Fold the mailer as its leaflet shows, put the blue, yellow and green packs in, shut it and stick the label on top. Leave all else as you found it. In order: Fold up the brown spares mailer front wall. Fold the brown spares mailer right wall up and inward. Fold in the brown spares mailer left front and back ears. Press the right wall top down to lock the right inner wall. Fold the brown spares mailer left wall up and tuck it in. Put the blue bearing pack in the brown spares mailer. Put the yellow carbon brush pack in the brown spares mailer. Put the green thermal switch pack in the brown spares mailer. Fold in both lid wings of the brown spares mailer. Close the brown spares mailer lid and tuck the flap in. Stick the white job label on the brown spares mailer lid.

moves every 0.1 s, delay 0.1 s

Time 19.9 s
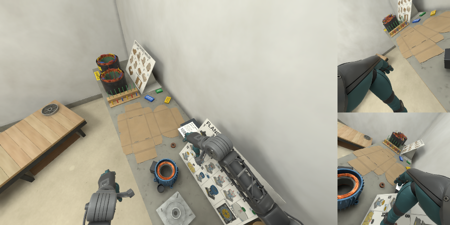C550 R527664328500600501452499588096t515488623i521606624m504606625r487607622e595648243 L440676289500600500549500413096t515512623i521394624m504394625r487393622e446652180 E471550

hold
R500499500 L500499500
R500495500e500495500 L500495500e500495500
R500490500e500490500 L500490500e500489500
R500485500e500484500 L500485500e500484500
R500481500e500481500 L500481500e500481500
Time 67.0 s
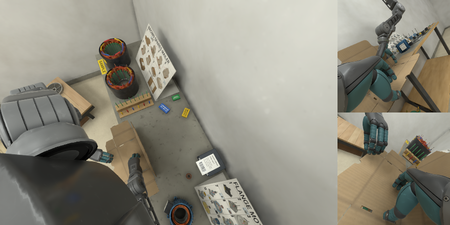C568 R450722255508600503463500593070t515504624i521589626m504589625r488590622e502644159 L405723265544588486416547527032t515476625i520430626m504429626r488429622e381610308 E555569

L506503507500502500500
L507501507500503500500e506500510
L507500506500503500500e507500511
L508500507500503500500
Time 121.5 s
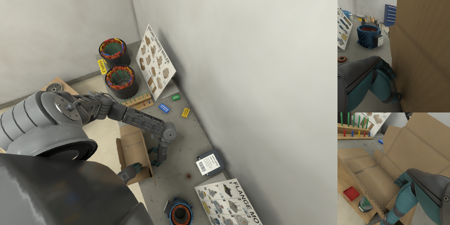C568 R443714248496600505579500561096t515487623i521604625m504606625r488606622e477638160 L470714267433574492470483594042t515481624i521424625m504425625r488424622e423632312 E555569

R508501501500497500500 L493500500500497500500
R507501501500496500500t500502501r499500500 L494500500500496500500i501500500
R506501500500496500500t499503501 L494501500500496500500
R505501499500496500500 L495501501500496501500i501500500
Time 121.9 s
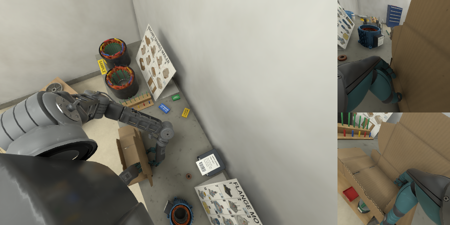C568 R446714248496600504577500564096t516485622i521604625m504606625r488606622e479639158 L468714267433574489466483592042t515481624i520425625m504425625r488424622e420631313 E555569

R504501499500495500500t499504501 L496500502500496501500
R502501500500496500500t499504501r499501500 L498500501500496500500
R502501500500497500500 L498500501500497500500
R501501500500498500500 L499500501500498500500
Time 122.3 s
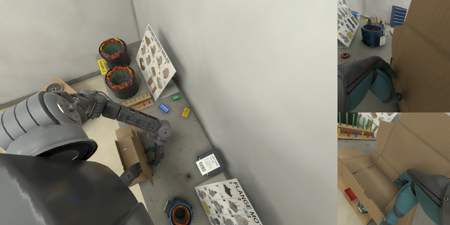C568 R447714248496600504573500569096t516486622i521604625m504606625r487607622e482640157 L467714267434574486461482590041t515481624i521425625m504425625r488424622e418630314 E555569

Rt498505502 L499500500
hold
Rr500499500 Li501500501
Rt498506502r501499500
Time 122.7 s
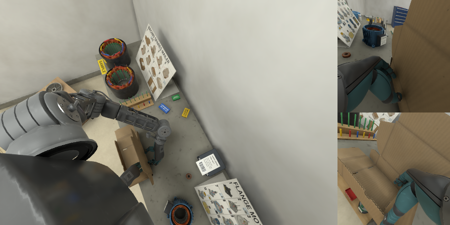C568 R447714248496600504572500570096t515486622i521604625m504606625r487608622e482640157 L467714267434574485459482590041t515481624i521425625m504425625r488424622e417630314 E555569

hold
R501501500t498507502 Li501499500
R502501499500502501500
R503502498499505502500r500499500
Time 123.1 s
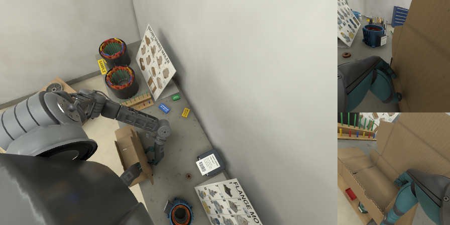C568 R447714248495600504572501569096t515486622i521604625m504606625r488607621e482640157 L467714267434574485459482590041t515481624i521426626m504425625r488424622e417630314 E555569

R504503497498508503500t498507502 Li501498500
R504504497498508504500 L498500499
R505504496497508505500t499507502
R505505496496508506500
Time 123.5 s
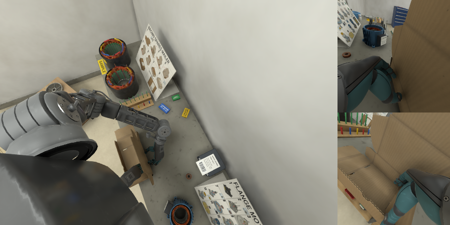C568 R448714247491600502578506562096t514487623i521604625m504606625r489608621e481639156 L467714268434574485459482590042t515481624i521424625m504425625r488424622e417630314 E555569

R504506496496508508500r498498501
R503507497496507509500t500508502e502500499
R503508495495507511500e504501499 Li502501500
R503511494495506512500r496495502
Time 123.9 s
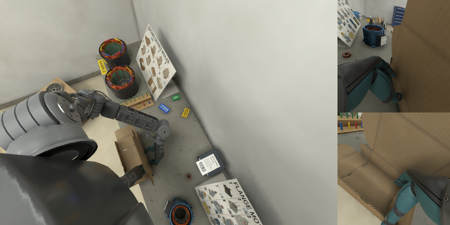C568 R448715247480598499582517554096t513488623i521604625m504606625r491610620e480639155 L467714268434574485459482589043t515481624i521423626m504425625r488424622e417630314 E555569

R503513492494506513500r496493503
R502513492494506513500t502507502r494492503 Li501503500
R501511494494505511500t502508502r494492503
R501511493494503509500t503508503r493492503
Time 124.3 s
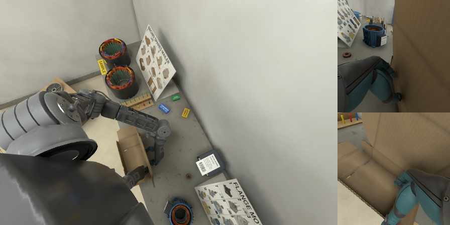C568 R448717245466594496581532548096t513486622i521604625m505606625r492608621e481639155 L467714268434574485459482589043t515481624i522422626m504425625r488424622e417630314 E555569

R502508496495502507500t504510503r493494502 Li500503499
R502507497t504513504r493496502
R501506497498502502500t504514504r492496501 Lt501502501
Rt504514504r492496501 Li499501500
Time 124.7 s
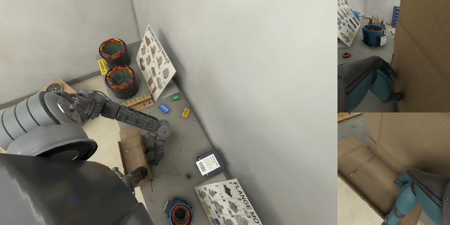C568 R448719245459591492579540547096t513484622i521604625m504606625r489606622e481639155 L466714267434574485460482590040t514480624i522426625m504425625r488424622e417630314 E555569

R502506496t505514504r493496501 Lt502503500
Rt505513504r493497501 Lt503503500i499500500
Rt505512503 Lt503504500i500499500
Rr494497501 Lt503504501
Rt505511503
Rt505510503r494498501 Lt504505501
Rt504509502
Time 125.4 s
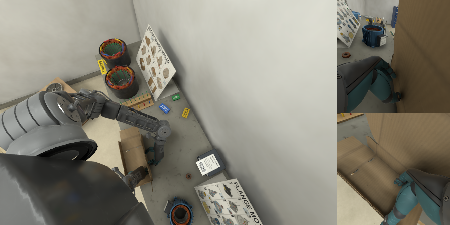C568 R447719245459591492579540547096t515486622i521604625m504606625r487607622e481639155 L466714267434574485460482590041t514481624i521425625m504425625r488424622e417630314 E555569

Rt504508502
Rt504507502 Lt505505500
Rt503505501
hold
Lt505504501
hold
Lt506504501
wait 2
Rt502505501r495497501
hold
Lt506505501
hold
Rt502506501r495496501 Lt507505501
Rm500501499
Rt502506502
Rm500501500
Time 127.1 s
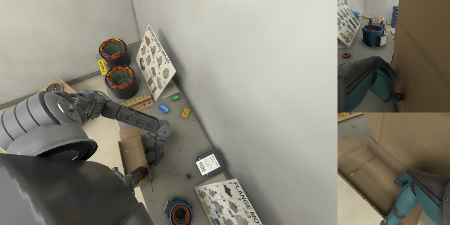C568 R447719245459591492579540547096t515487622i521604625m504606625r487607621e481639155 L467714267434574485460482590042t515482625i521425625m504425625r488424622e417630314 E555569

Rm500500501
Rr495498501 Lt506504500
Rt502507501
hold
Rt502506501r495498501
Rt501506502r495498501 Lt506503500
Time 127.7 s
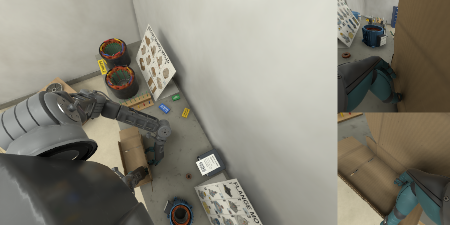C568 R447719245459591492579539547096t515486622i521604625m504607625r487606622e481639155 L467714267434574485460482590042t515482625i521425625m504425625r488424622e417630314 E555569

Rr495498501
hold
Rt502508502
hold
Rt502507501 Lt505503500
Rt502506501
hold
Rt501505501
hold
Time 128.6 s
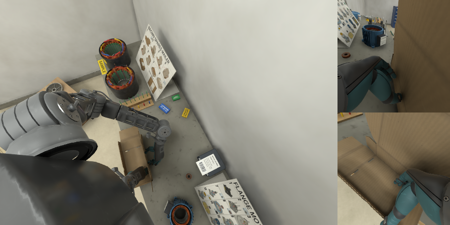C568 R447719245459591492579539547096t515487622i521604625m504607625r487607622e481639155 L466714267434574485460482590042t515482624i521425625m504425625r488424622e417630314 E555569

Rm499499499r495498500 Lt505502501
hold
hold
Rm500500501
hold
hold
Rm501501500
Rr496498501
Lt505502500
hold
Rm501501500
Rr495497502
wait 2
Rm501502500
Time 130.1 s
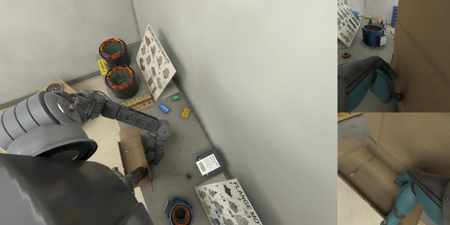C568 R447719245459591492579539547096t515487622i521604625m504606625r488607622e481639155 L467714267434574485460482590042t515482625i521425625m504425625r488424622e417630314 E555569

hold
Rr495496501 Lt504502500
Lt504501501
Rm500502500
hold
hold
Rr495497500
hold
Lt504502500
Rr495497501
hold
hold
Rr495498501
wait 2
Rm499503499
hold
Rr495498502
hold
Rm500503500
Rr495496501
hold
Rr495496501
Rr495496501 Lt504502499
Rm500502500
hold
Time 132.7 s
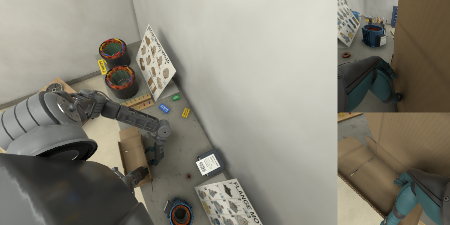C568 R447719245459591492579540547096t515487622i521604625m504606625r487607622e481639155 L466714267434574485460482590042t515482624i521425625m504425625r488424622e417630314 E555569

hold
Lt504501501
hold
hold
Lt504501501
hold
L499501499
Rr495497500
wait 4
Rr496498501
Rm500502501
Rr496499502
hold
hold
Rm500503500
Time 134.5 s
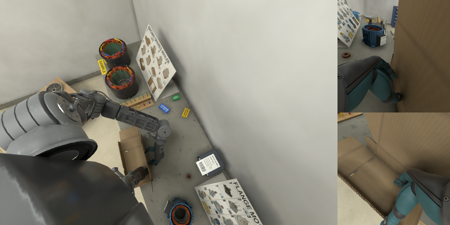C568 R447719245459591492579539547096t515487622i521604625m504606626r487608622e481639155 L467714267434574485460482590042t515482624i521425625m504425625r488424622e417630314 E555569

hold
hold
Rm500503499r496497500
Rr496496500
hold
hold
hold
Rr496498501
hold
hold
Rt502505501
hold
hold
Lt503502500
hold
hold
hold
Lt503501501
Rr496498502
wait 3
Rr496496501
Lt502502500
Rm500502500
hold
Rr496496500
Rt501505501
Lt502501500
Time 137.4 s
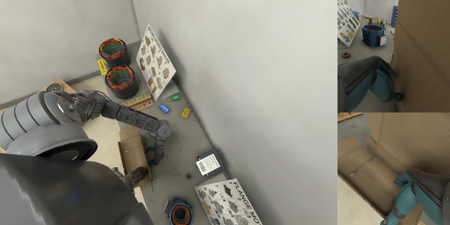C568 R447719245459591492579539547096t515487622i521604625m504606625r488606621e481639155 L467714267434574485460482590042t515482624i521425625m504425625r488424622e417630314 E555569

hold
Rr496498501
hold
hold
hold
Rr496498501
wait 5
Rr496498502
hold
hold
hold
Rr496496501
hold
Rr496496500
hold
Lt502501501
hold
hold
Rt502505501
hold
Lt503501500
hold
hold
Rm500501500
Rr496498501
hold
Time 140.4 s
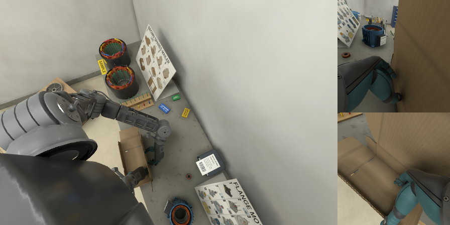C568 R447719245459591492579539547096t515487622i521604625m504607625r488607621e481639155 L466714267434574485460482590042t514482625i521425625m504425625r488424622e417630314 E555569

hold
hold
Lt503500499
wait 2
Rr495498502
Rm500501501
Lt504500501
hold
Rr496497501
Rr496497500
hold
Rm500501500r496497500
hold
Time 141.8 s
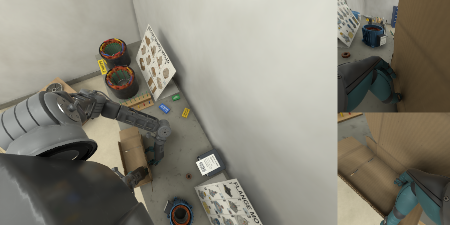C568 R447719245459591492579539547096t515487622i521604625m504606626r488607622e481639155 L466714268434574485460482590042t514482624i521425625m504425625r488424622e417630314 E555569

hold
Rm500501500
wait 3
Rm500501500
Lt505500500
hold
L502501497498504502500
Rt502504501 L507502494497510503500t505500501
Rm500501500 L512503486496511506500i500499501
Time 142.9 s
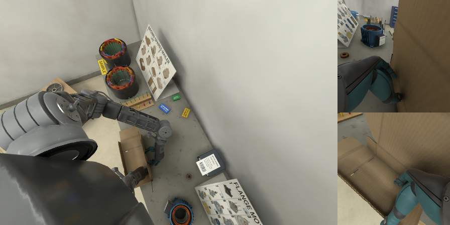C568 R447719245459591492579539547096t515487622i521604625m504607625r487607621e481639155 L467714267432572487464483592042t516482624i521426625m504425625r488424622e418630313 E555569

Rr496498501 L514504477495507508500t502499501
L514505470495502509500t498499500
L514505466496499508500t496500499
L514505465497499507500
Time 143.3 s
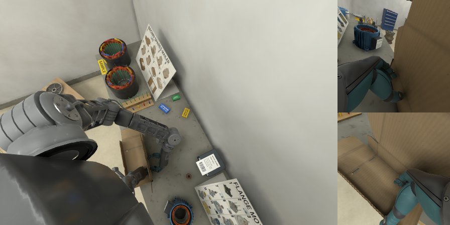C568 R448719245459591492579539546096t517487622i521604625m503607625r487607622e481639155 L471716258424564488473486595042t518481625i521425626m504425625r488424622e430636307 E555569

L515504465497500505500
Rt500504501 L513504466497504503500
L511504467498509501500
Rm501500501r497498501 L507504471498514500500
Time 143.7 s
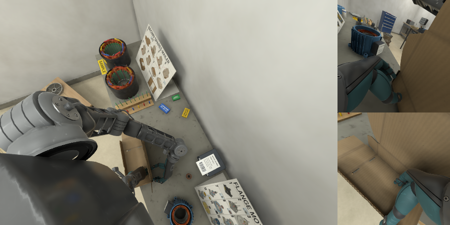C568 R448719245459591492580539546096t517488622i521604625m503607625r487607622e481639155 L476717244419557488477488597042t515482624i521424626m504425625r488424622e440640297 E555569

L501503477499517500500
Rr501500500 L493502484499516500500
Rt498502500m503502500r502501500 L488501491499513500500
Rt498502500m504504500r503502499 L487501499500508500500
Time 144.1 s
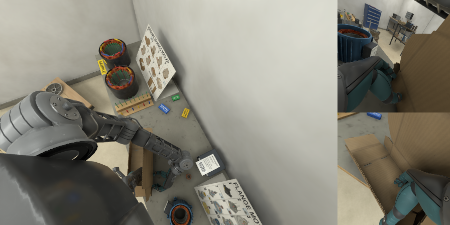C568 R449719244460591492580539544096t518490623i521604625m502603625r485605622e481639155 L476718237418558505498489599043t515482624i521424626m504425625r488424622e450642289 E555569

L488501505
Rt497502500m503506500r502502499 L487502509i501504499
Rm502507500 L488502511i501506499
Rt494503500m501508500r501501500 L490502510i501508499
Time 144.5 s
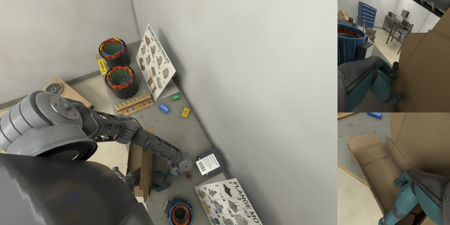C568 R448719244459591492580540544096t520490622i521604625m506602625r488607622e480639155 L474718238419558508502489599045t515482624i520419625m504425625r488424622e450642290 E555569

Rm500509499 Li502509499
Rt492503500m500510499 Li502510499
Rt491503500m499510499r499499500 Li502511499
Rm498511499 Li502511500
Rt490503500m498512498 Li502511500
Li503511499
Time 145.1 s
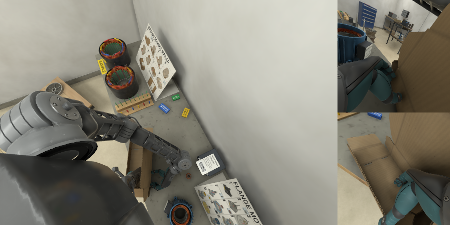C568 R447719244459591493580540544096t520490622i521604625m506603626r487607622e480639155 L474718239419558507501489599043t515482624i520422625m504425625r488424622e449641291 E555569

Rt490503500m498513498 Li503511499
Rt490503500m498513498 Li502511499
Rt490503500m497514498 Li502511499
hold
Rt490504500m497515497
hold
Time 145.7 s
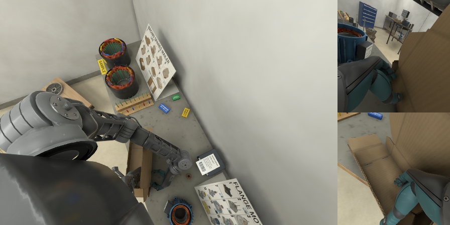C568 R447719245459591493580540545096t517489622i521604625m505605626r487606622e480639155 L474718239419558507501489599041t515482624i521427625m504425625r488424622e449641291 E555569

Li501507499
Rt490504500
Li501506499
hold
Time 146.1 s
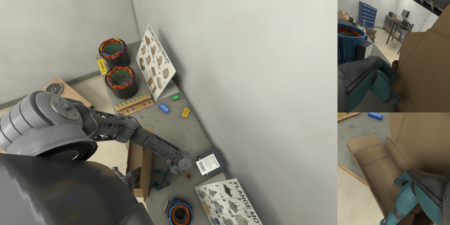C568 R447719245459591493580540545096t516489622i521604625m504609625r487606622e480639155 L474718239419558507501489599041t515482624i521427625m504425625r488424622e449641291 E555569

Rt490505500m497508499 Li501505499
Rm497506499 Li501504500
Rm498504500
Rt490505500m498503500 Li502503500
Rm498502500 Li502502500
Rm498501500
Rm498500501 Li501502500
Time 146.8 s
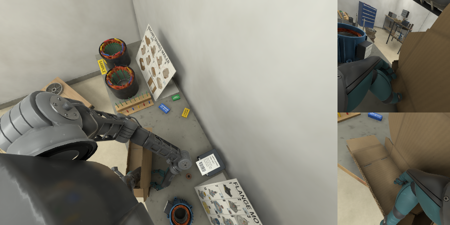C568 R447719245459591493580539545096t516488622i521604625m504612624r487606622e480639155 L474718239419558508502489599041t515482624i521427625m504425625r488424622e449641291 E555569

Rt489506500m499499501 Li501501500
Rm499498501
Rm499497501
Rm499496501 Li501501500
Rm499495502 Li501500500
Rm499494502
Rm499493502 Li501500501
Rm499493502
Rm499493502
Rt489507500m500494502 Li502499501
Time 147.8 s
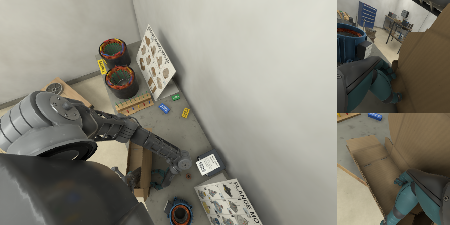C568 R447719245459591493581539544096t515487622i521604625m503608625r487606622e480639155 L474718240419558508502489599041t515482624i521426625m504425625r488424622e449641291 E555569

Rm500494502
hold
hold
hold
Li501498500
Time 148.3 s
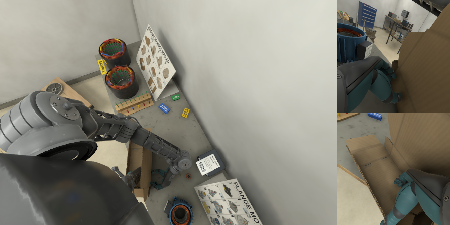C568 R447719245459591493580540544096t515487622i521604625m504605626r487606622e480639155 L474718240419558508502489599042t515482624i521425625m504425625r488424622e449641291 E555569

Rt488507500
Rm500498500
R503505496499499502500
Rm500499500
R503505496 Li501498500
Rm500500501
hold
Rm500501501
hold
Rm501502500 Li502498501
hold
Rm501503500
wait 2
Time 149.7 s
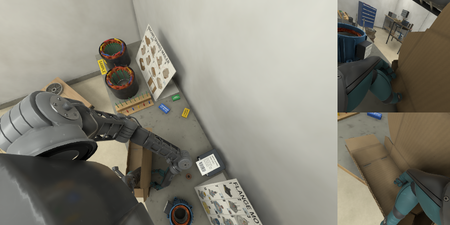C568 R447719245458591493580540544096t515487622i521604625m504605625r487606622e480639155 L474718240419558508502489599042t515482624i521425625m504425625r488424622e449641291 E555569

Rm500504500 Li501497501
hold
hold
Rm500505500
hold
Li502497501
Rt489507500m500505500
Rm500506500
hold
hold
Li502496501
Rm501507499
Rt490506500
hold
Rt491506500m501508499
hold
Li501496500
Rt491506500
Rt492505500m500508499
hold
Rm500509499
Li501496501
Rt492505500
hold
Rm500509498 Li502495501
Rt493505500
Rm500510498
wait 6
Rm499510499
hold
Rt493504501
hold
Rm499511498
